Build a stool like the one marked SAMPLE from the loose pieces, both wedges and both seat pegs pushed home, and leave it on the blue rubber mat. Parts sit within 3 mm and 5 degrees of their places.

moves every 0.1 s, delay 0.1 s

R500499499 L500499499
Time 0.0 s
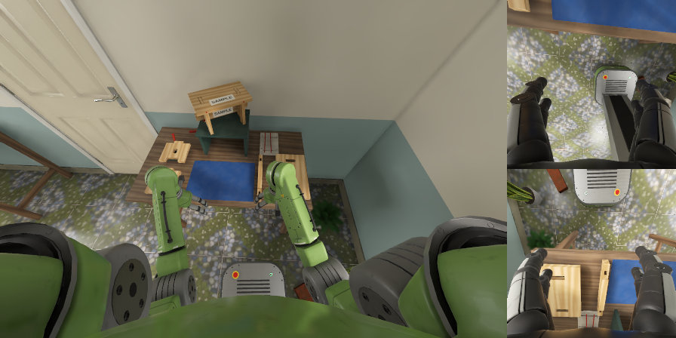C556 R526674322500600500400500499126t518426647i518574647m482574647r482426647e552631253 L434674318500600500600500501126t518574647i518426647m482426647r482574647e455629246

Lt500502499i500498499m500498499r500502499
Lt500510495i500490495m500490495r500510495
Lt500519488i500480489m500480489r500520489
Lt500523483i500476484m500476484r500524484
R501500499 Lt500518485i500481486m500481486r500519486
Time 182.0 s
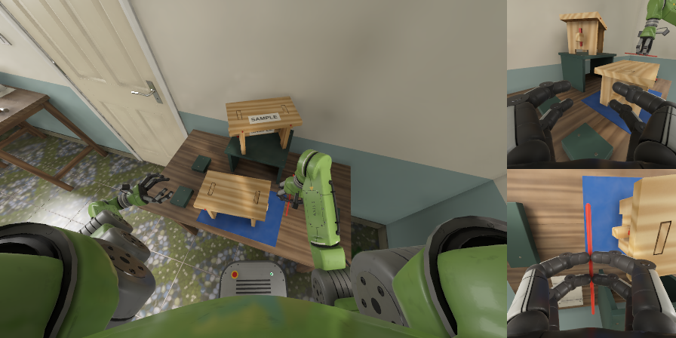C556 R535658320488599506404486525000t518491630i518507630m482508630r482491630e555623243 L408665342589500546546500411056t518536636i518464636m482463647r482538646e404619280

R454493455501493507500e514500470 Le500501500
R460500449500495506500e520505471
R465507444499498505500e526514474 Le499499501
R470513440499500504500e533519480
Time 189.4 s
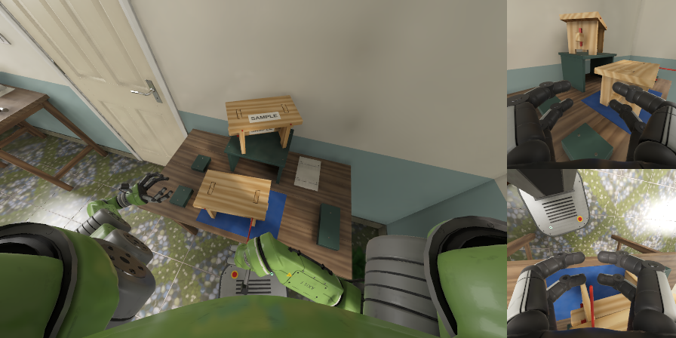C556 R494668270475597506405474520016t518484631i518516631m482516630r482484631e577634239 L408664342589500546546500411056t518536636i518464636m482463647r482538646e404617280

R490501507
R496501511
R501500514
R505500517
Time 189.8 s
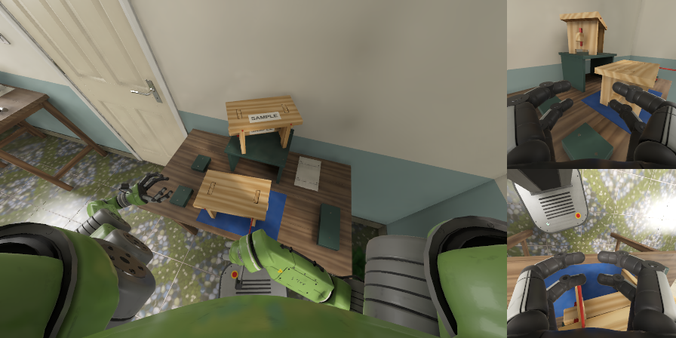C556 R492669273475597507405474519016t518484631i518516631m482516630r482484631e574635240 L408664342589500546546500411056t518536636i518464636m482463647r482538646e404617280

R506499520501500500500
R506499522
R505500523
R505500523e489497499
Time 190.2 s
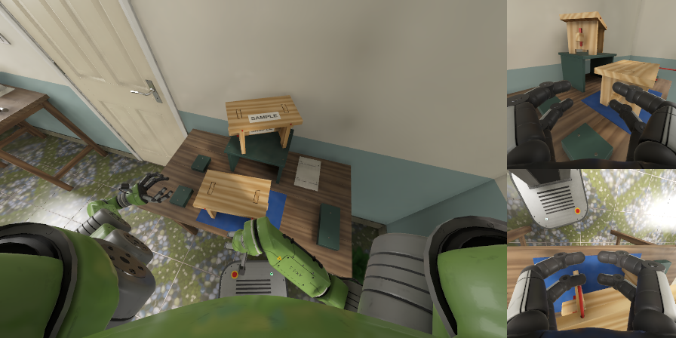C556 R493669284475597507405474519016t518484631i518516631m482516630r482484631e568636238 L408664342589500546546500411056t518536636i518464636m482463647r482538646e404617280

R506499522
R506499522
R506499522
R505499520
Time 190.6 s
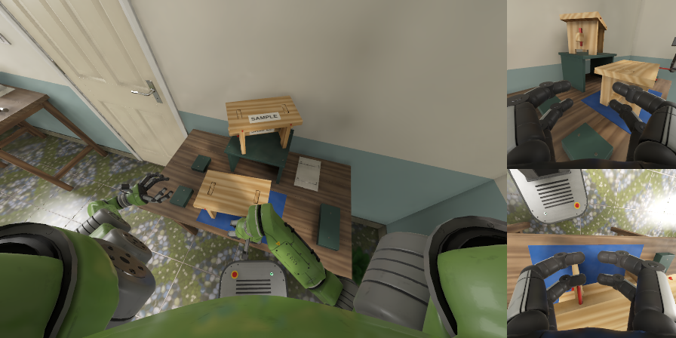C556 R495669292475597507405474519016t518484631i518516631m482516630r482484631e565635238 L408664342589500546546500411056t518536636i518464636m482463647r482538646e404617280

R505499517
R504500511
R502500505
R501500501
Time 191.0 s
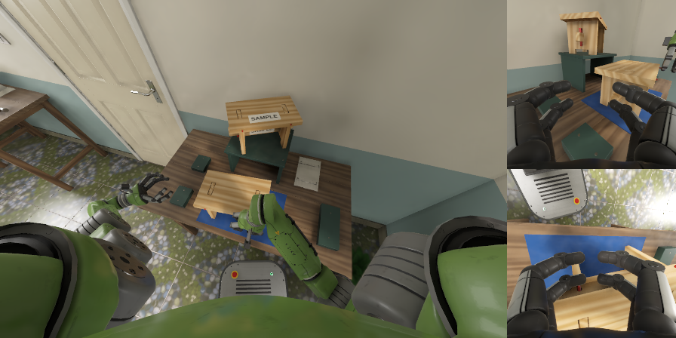C556 R497669298475597507405474519016t518484631i518516631m482516630r482484631e561635240 L408664342589500546546500411056t518536636i518464636m482463647r482538646e404617280

hold
hold
R501499500
R501499501
hold
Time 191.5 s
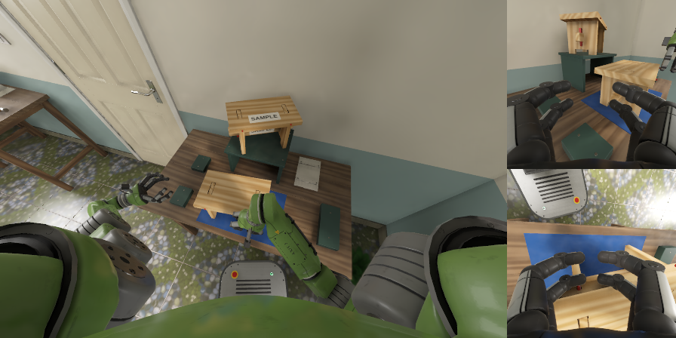C556 R497669299475597508405474519016t518484631i518516631m482516630r482484631e561635241 L408664342589500546546500411056t518536636i518464636m482463647r482538646e404617280

R501500501
hold
hold
hold
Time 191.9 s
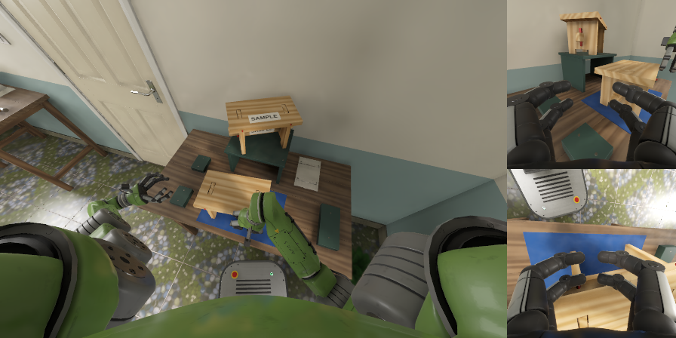C556 R497669299475597508405474519016t518484631i518516631m482516630r482484631e561635241 L408664342589500546546500411056t518536636i518464636m482463647r482538646e404617280

R501499495t500494500i500505500m500506500r500495500 Lt500510511i500490511m500492500r500508500
R500499490t500489500i500511500m500511500r500489500 Lt500515511i500486510m500486500r500514500
R498499480t500485500i500516501m500516501r500484500 Lt500516508i500482508m500482500r500518500
R496497471t500488501m500513502r500487501 Lt501517502i500483502m500481500r500519500
R495495462i500508501 Lt501513501i500487501
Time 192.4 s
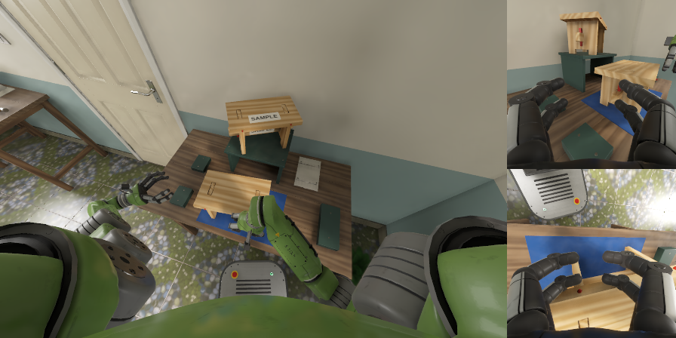C556 R496669294475597508405474519040t518472631i518528631m482528631r482472631e565635239 L408664342589500546546500411089t518552646i518448646m482448647r482553647e404617280

R493493459 Lt500508500i500492500
R495494467m500501500
R497496478
R499498489
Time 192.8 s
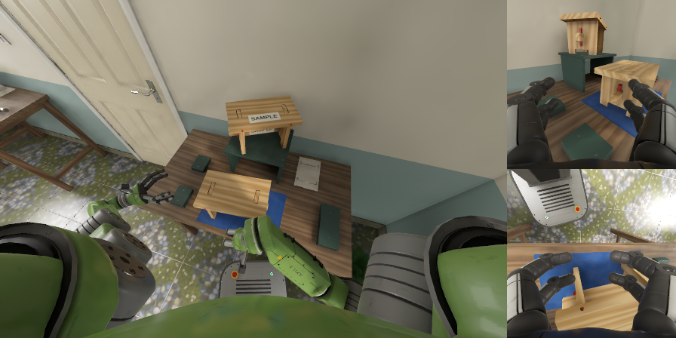C556 R493667280476597508405474519050t518467632i518533632m482533632r482467632e571635239 L408664342589500546546500411109t518563647i518437647m482438647r482562647e404617280

R499499495
R500499498
hold
hold
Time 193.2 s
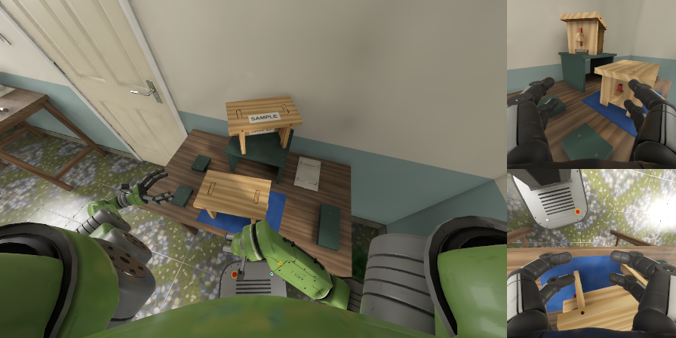C556 R493666278475597508405474519050t518467632i518533632m482533632r482467632e571635239 L408664342589500546546500411109t518563647i518437647m482438647r482562647e404617280

R502495506
R503490516500500499500
R505483532500500497500
R507478545500500496500
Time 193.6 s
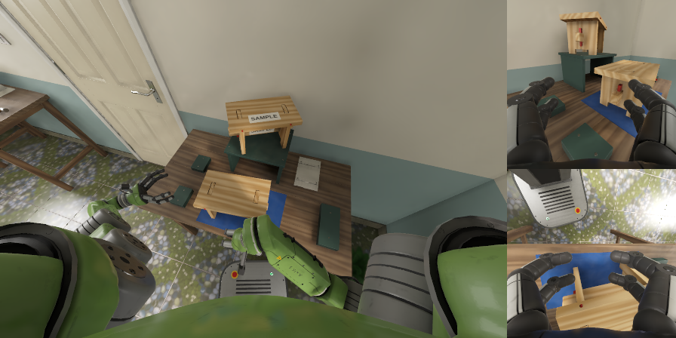C556 R494663285477597507405476519050t518467632i518533632m482533632r482467632e566634240 L408664342589500546546500411109t518563647i518437647m482438647r482562647e403617280

R508480555499500495500
R509487560499500495500
R510493562500500495500
R511498563501500495500
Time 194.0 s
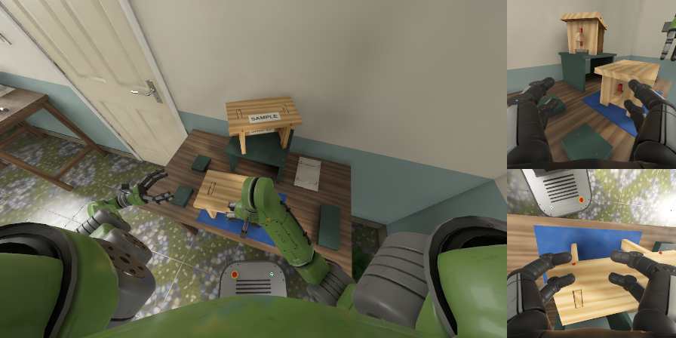C556 R497657309483598505403482519050t518467632i518533632m482533632r482467632e552628251 L408664342589500546546500411109t518563647i518437647m482438647r482562647e404617280

R512500563501500495500e477488540
R511500563501500495500e479487543
R511500564501501496500e481486546 Le501502500
R510501562501501496500
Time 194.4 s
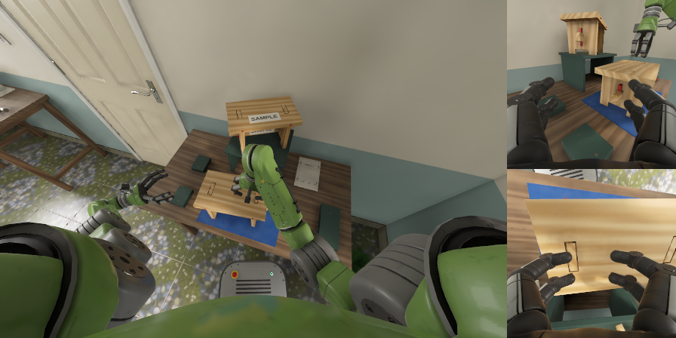C556 R501658335490599505402489519050t518467632i518533632m482533632r482467632e543623269 L408664342589500546546500411109t518563647i518437647m482438647r482562647e404617280

R510501556501500497500
R509501548501500498500
R507504537
R505506527502500499500
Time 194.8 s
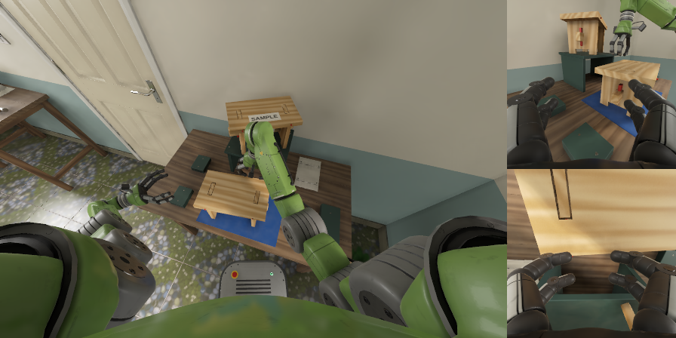C556 R505658355493600504402492519050t518467632i518533632m482533632r482467632e539618285 L408664342589500546546500411109t518563647i518437647m482438647r482562647e404618279

R504510516
R502514507
R501516501
R500514499
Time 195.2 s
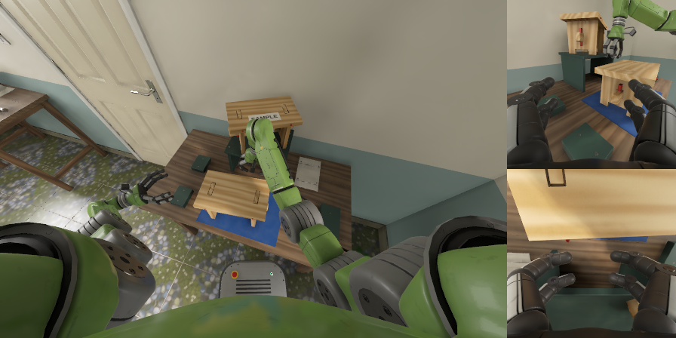C556 R506664360494600505402493519050t518467632i518533632m482533632r482467632e538620288 L408664342589500546546500411109t518563647i518437647m482438647r482562647e404618279

R500512498
R501511498
R501509498
R501505499
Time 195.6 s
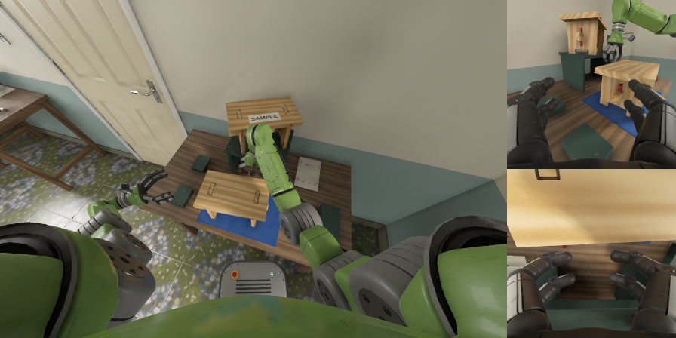C556 R506668360494600505402493519050t518467632i518533632m482533632r482467632e538622287 L408664342589500546546500411109t518563647i518437647m482438647r482562647e404618279

R501502499
hold
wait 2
R501499498
R501499497
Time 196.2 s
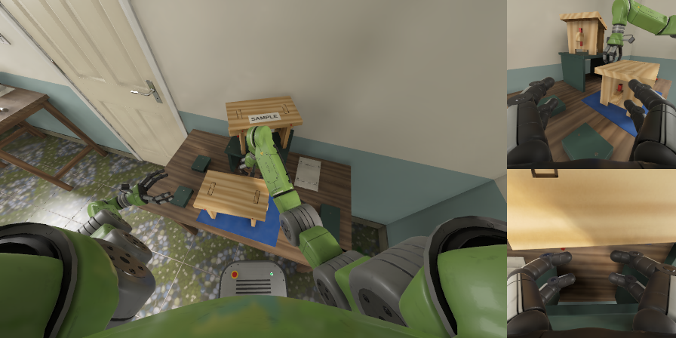C556 R506669360494600505402493519050t518467632i518533632m482533632r482467632e539622286 L408664342589500546546500411109t518563647i518437647m482438647r482562647e404618279

R500499496
R500499496
R500498496
R501499497
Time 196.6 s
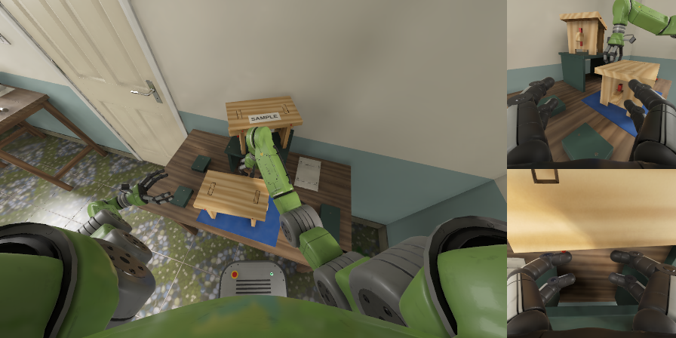C556 R505669359494600505402493519050t518467632i518533632m482533632r482467632e539623286 L408664342589500546546500411109t518563647i518437647m482438647r482562647e404618279

R501499497
hold
R501499499
hold
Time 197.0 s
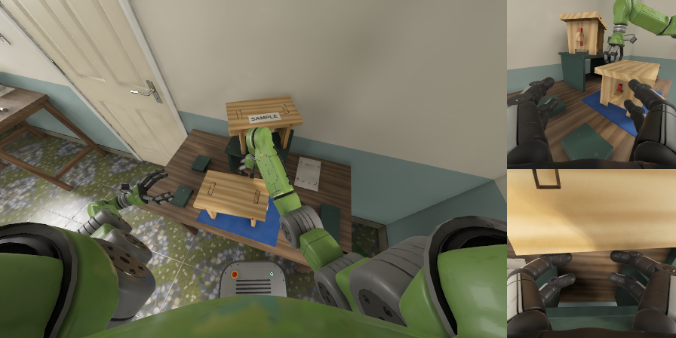C556 R505669358494600505402493519050t518467632i518533632m482533632r482467632e539623285 L408664342589500546546500411109t518563647i518437647m482438647r482562647e404618279

hold
R501499500
R502498501
R503494503
R503488503
R503479501
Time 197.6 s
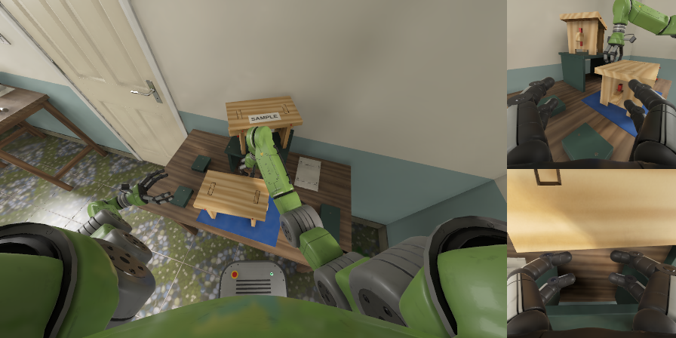C556 R506668359494600505402493519050t518467632i518533632m482533632r482467632e539622287 L408664342589500546546500411109t518563647i518437647m482438647r482562647e404618279

R506472497
R517470489
R530474480499499499500
R545481472498498498500
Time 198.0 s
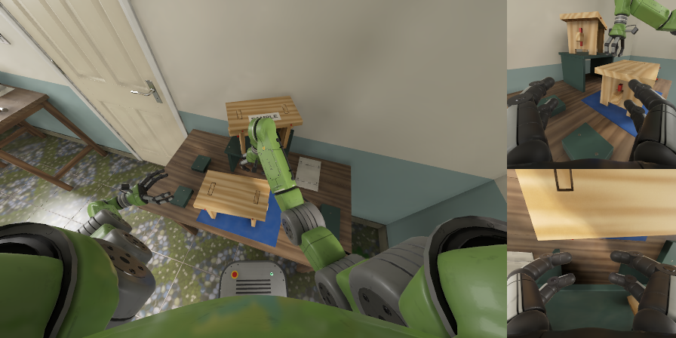C556 R509658358493600506402492519050t518467632i518533632m482533632r482467632e540619285 L408664342589500546546500411109t518563647i518437647m482438647r482562647e404618279

R555486466497498497500e522487468
R560489463497498497500
R560489463497497497500
R558491464497497497500
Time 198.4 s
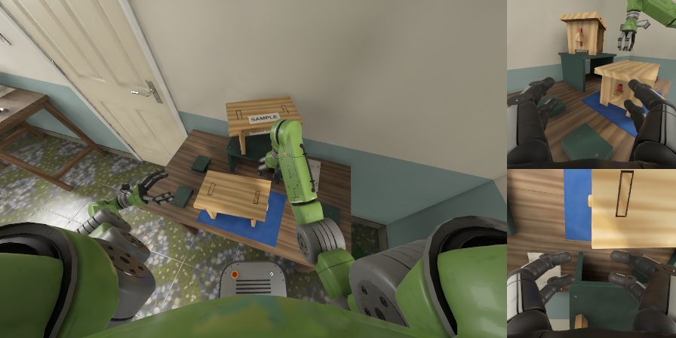C556 R532652344496600504401495516050t518467632i518533632m482533632r482467632e550615269 L408665342589500546546500411109t518563647i518437647m482438647r482562647e403618280

R554491467497498497500e512490472
R541494475497499497500e507495482
R526496484e504498491
R514498492498499499500
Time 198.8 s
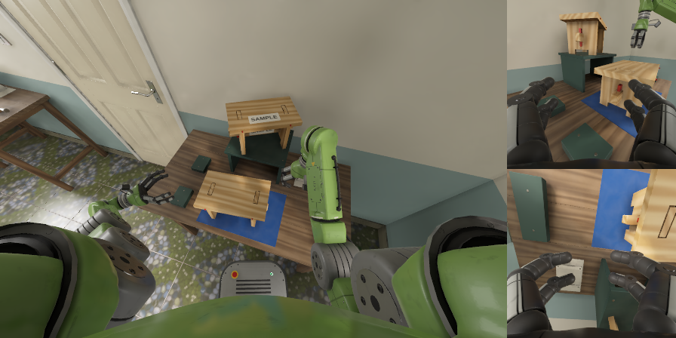C556 R551648333499600501401498513050t518467632i518533632m482533632r482467632e554613260 L408665342589500546546500411109t518563647i518437647m482438647r482562647e403618280

R507500496
hold
R502500498500500499500
hold
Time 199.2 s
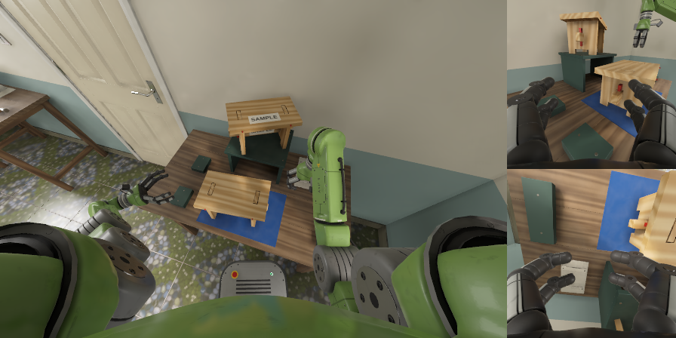C556 R553648331499600500401499513050t518467632i518533632m482533632r482467632e554613259 L408665342589500546546500411109t518563647i518437647m482438647r482562647e403618280

hold
hold
hold
hold
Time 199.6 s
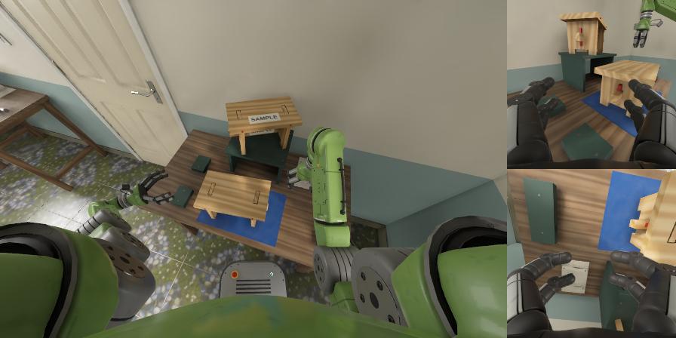C556 R553648331500600500401500513050t518467632i518533632m482533632r482467632e554612259 L408665342589500546546500411109t518563647i518437647m482438647r482562647e403618280

hold
hold
hold
hold
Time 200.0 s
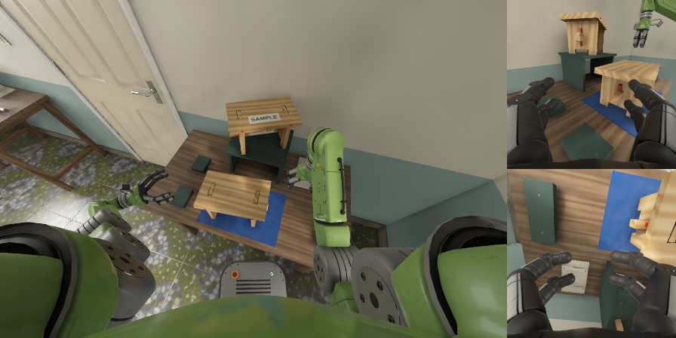C556 R553648331500600500401500513050t518467632i518533632m482533632r482467632e554612259 L408665342589500546546500411109t518563647i518437647m482438647r482562647e403618280

hold
hold
hold
hold
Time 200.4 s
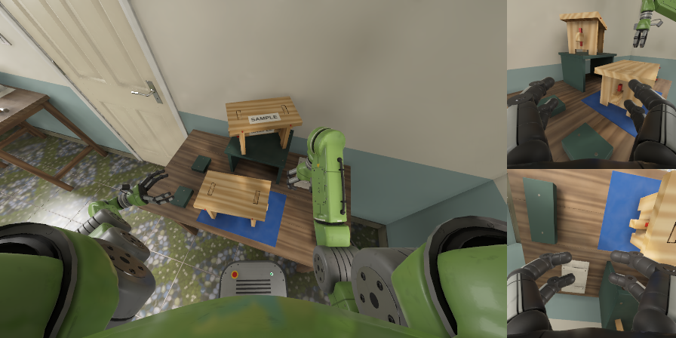C556 R553648331500600500401500513050t518467632i518533632m482533632r482467632e554612259 L408665342589500546546500411109t518563647i518437647m482438647r482562647e403618280

done
